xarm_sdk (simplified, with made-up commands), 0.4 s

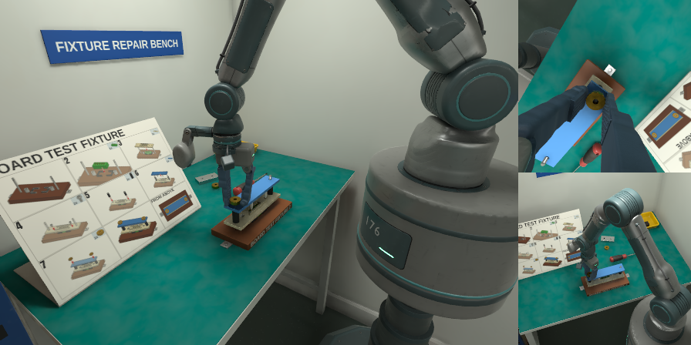R 458 -208 110, 1 1 -100, 87 -50 0, 28. Base. Camera 589 408 483, -29 -85 -43, -95 32 0
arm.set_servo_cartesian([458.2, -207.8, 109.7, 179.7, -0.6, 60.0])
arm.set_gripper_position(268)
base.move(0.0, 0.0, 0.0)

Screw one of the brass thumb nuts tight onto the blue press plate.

arm.set_servo_cartesian([445.9, -213.7, 109.3, 179.7, -0.3, 7.8])
arm.set_gripper_position(243)
base.move(0.0, -0.1, 0.0)
